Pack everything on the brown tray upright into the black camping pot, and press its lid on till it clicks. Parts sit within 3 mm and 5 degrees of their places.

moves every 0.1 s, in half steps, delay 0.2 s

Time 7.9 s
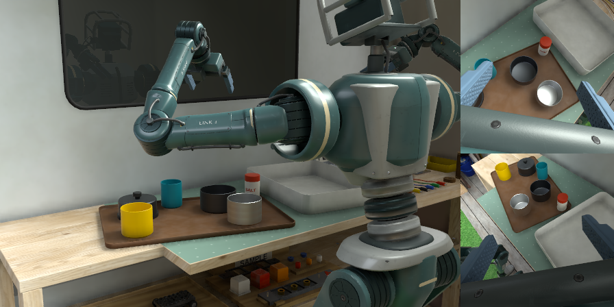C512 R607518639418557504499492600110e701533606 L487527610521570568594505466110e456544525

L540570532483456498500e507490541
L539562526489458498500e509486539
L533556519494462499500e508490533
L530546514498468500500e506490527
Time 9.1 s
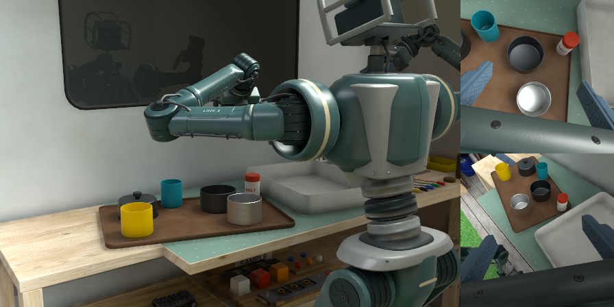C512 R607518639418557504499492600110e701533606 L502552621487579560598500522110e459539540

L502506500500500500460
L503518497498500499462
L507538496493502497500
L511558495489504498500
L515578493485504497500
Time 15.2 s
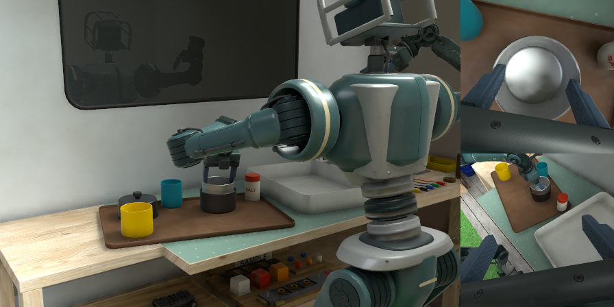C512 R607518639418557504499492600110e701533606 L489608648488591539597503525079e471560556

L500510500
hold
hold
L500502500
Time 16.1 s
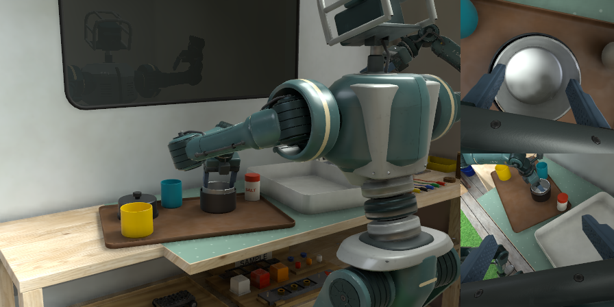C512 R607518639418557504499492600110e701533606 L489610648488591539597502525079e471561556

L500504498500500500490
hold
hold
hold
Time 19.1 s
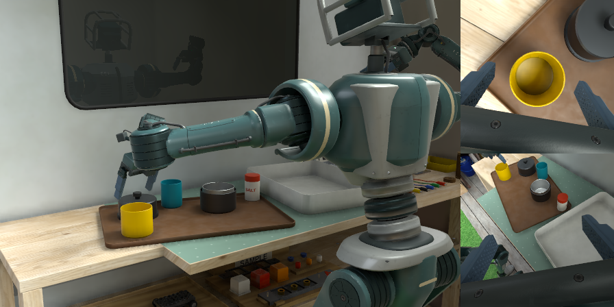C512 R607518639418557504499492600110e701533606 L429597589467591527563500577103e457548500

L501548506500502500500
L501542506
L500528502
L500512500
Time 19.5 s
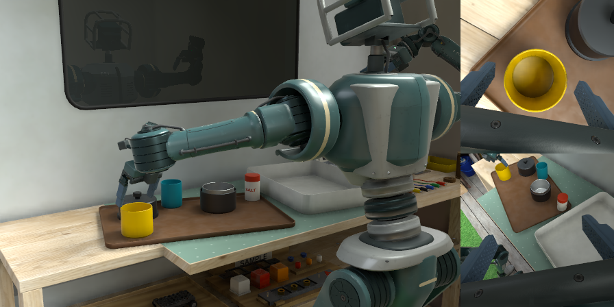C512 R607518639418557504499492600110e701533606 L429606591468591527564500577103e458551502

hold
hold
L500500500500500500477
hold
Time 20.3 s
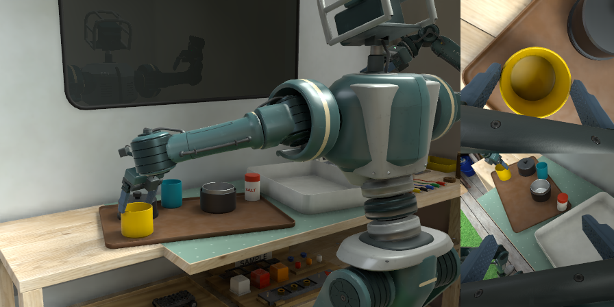C512 R607518639418557504499492600110e701533606 L430608591468591527564500577090e458551502

L500474500500506500500
L503448503500510500500
L508424506500514500500
L519408518500520500500
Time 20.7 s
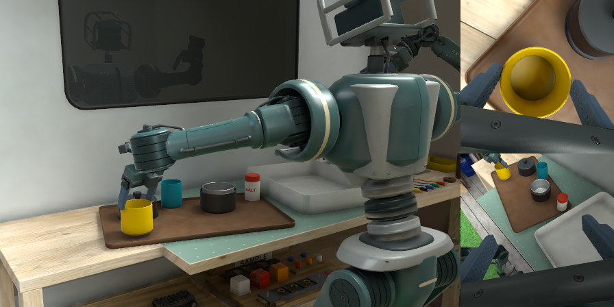C512 R607518639418557504499492600110e701533606 L430603591469591528567500574090e457548501

L532408532500522500500
L550422548500524500500
L563442561500526500500
L572466570500524500500
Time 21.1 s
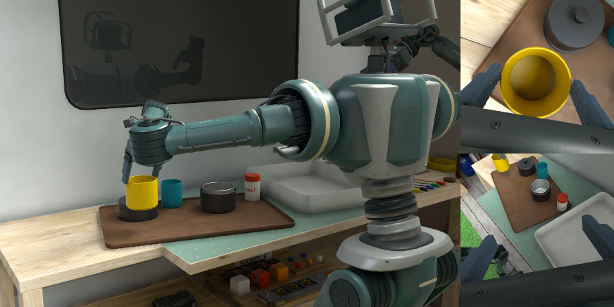C512 R607518639418557504499492600110e701533606 L436584597473591533578500563090e456545505

L577484575500522500500
L581496576500520500500
L579500576502518500500e505502577
L579500576502518500500
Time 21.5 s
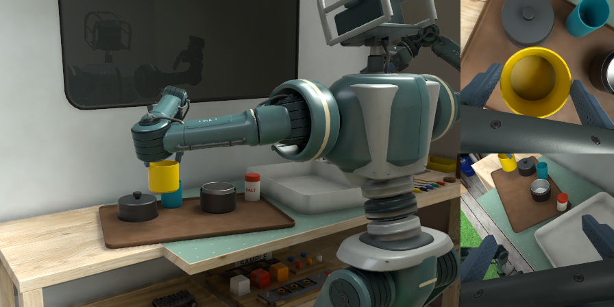C512 R607518639418557504499492600110e701533606 L450580610478591536586500550090e456546515

L579498576502520500500
L581500574500520500500
L578500572500518500500
L573500569500516500500
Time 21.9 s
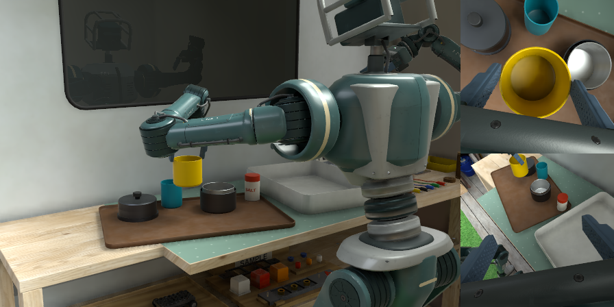C512 R607518639418557504499492600110e701533606 L467580626484591539593500538090e457547532

L565500561500516500500
L547498543502512500500
L529498526502506500500
L513498511
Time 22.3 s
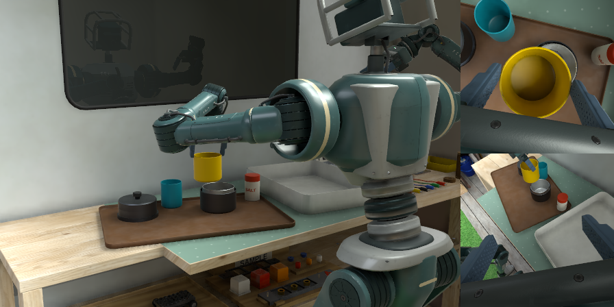C512 R607518640418557504499492600110e701533606 L483580641489591541597500526090e464548550

L503500503500502500500
hold
hold
L509504512
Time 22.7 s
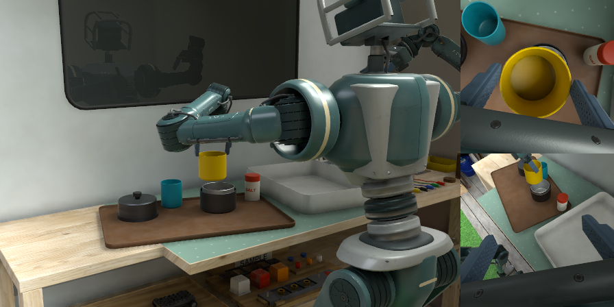C512 R607518639418557504499492600110e701533606 L484580642490591541597500524090e465548551

L520508526
L524518531
L518528525
L509542514
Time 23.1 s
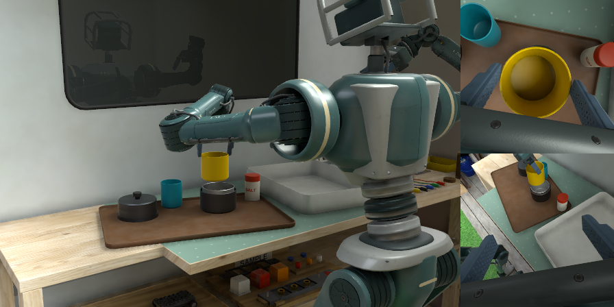C512 R607518639418557504499492600110e701533606 L487582647490591541597500524090e467548555

L503550505
L500560500
L500564498
L500560498
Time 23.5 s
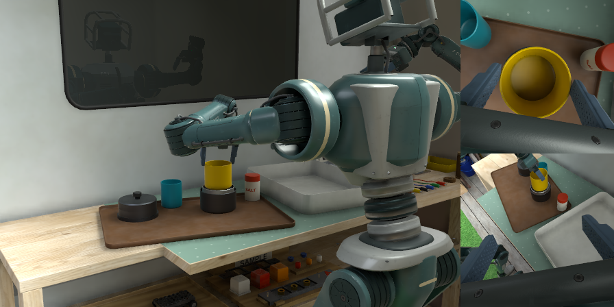C512 R607518639418557504499492600110e701533606 L489590649490591541597500524090e468552557

L500552500
L500538500
L502528500
L502516500
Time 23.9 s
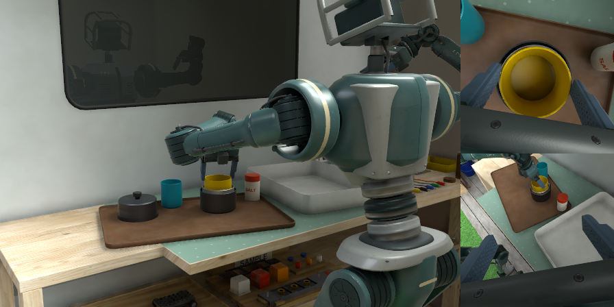C512 R607518639418557504499492600110e701533606 L489603649490591541597500524090e469558555

L500510500
L500504500
hold
hold
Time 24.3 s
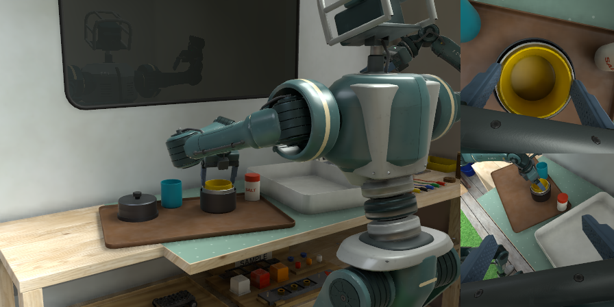C512 R607518639418557504499492600110e701533606 L489606649490591541597500524090e470559555

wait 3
L500502500
L500504500
L500502500
L500500500500500500510
L500500500500500500507
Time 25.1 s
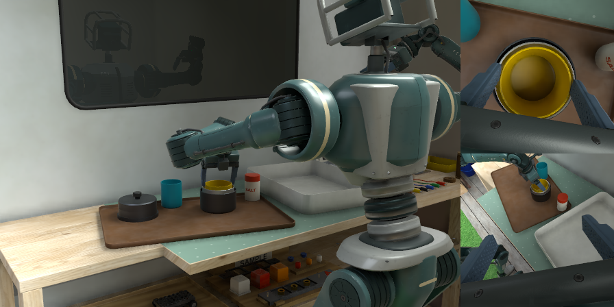C512 R607518639418557504499492600110e701533606 L489606649490591541597500524090e470560555

hold
hold
L500498500
L500488500500498500500
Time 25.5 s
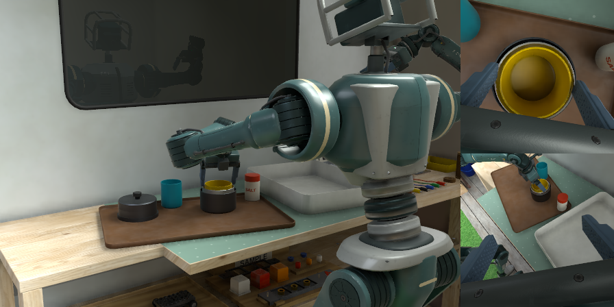C512 R607518639418557504499492600110e701533606 L489606649490591541597500524097e470560555

L496474501500496500500
L479458505502492500500
L457452508502488501488
L427466513502486501500
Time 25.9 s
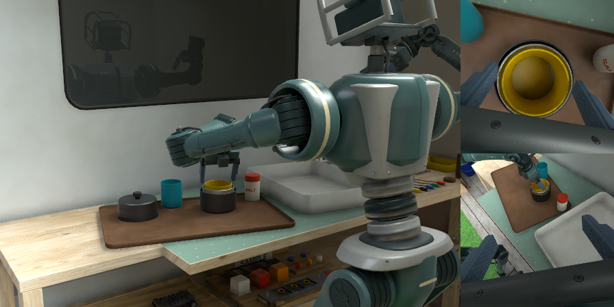C512 R607518639418557504499492600110e701533606 L488603649489591541597500526097e470558555

L408488517504486501500
L397498518504486501500
L397498518504486501500
L403498516504488501500
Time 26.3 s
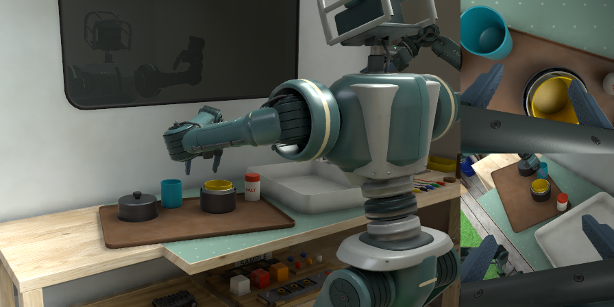C512 R607518639418557504499492600110e701533606 L472597652484589542593500536085e468555555

L415500515503490503500
L437498510502492501500
L461498507502494501500
L481498504
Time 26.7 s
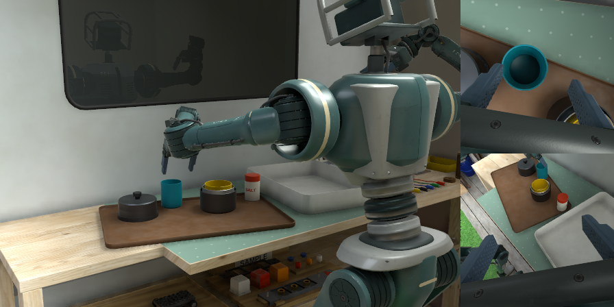C512 R607518639418557504499492600110e701533606 L451597655480588542590500544085e469553557

hold
L500500500
hold
hold
hold
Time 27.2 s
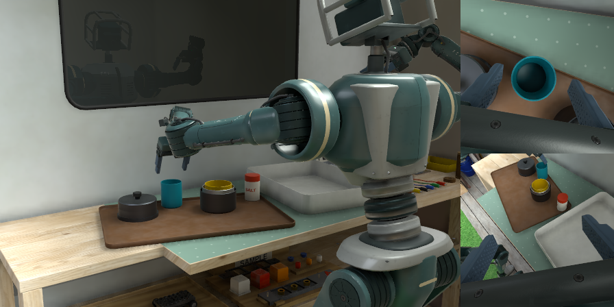C512 R607518639418557504499492600110e701533606 L449596656478588543589500545085e469552557

L499510502
L499522502
L499538504
L497544505
L499538502
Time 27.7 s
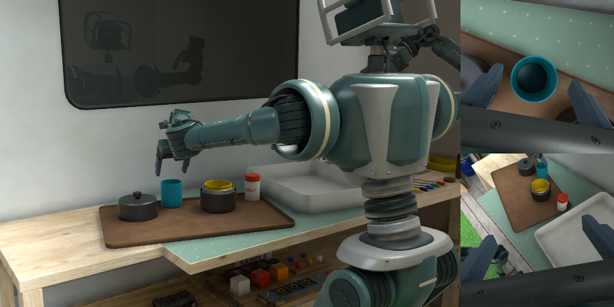C512 R607518639418557504499492600110e701533606 L449600656478588542589500545085e470553558

L500524502
L500512500
hold
hold
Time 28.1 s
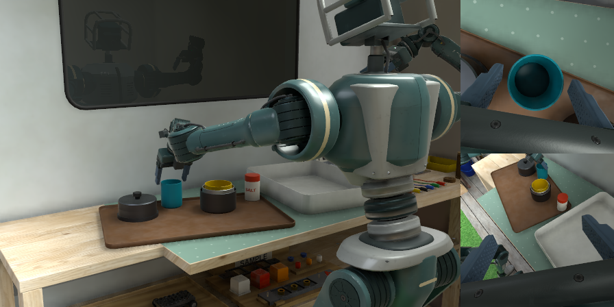C512 R607518639418557504499492600110e701533606 L448606657478588542589500545085e471556559

L500500500500500500478
hold
hold
hold
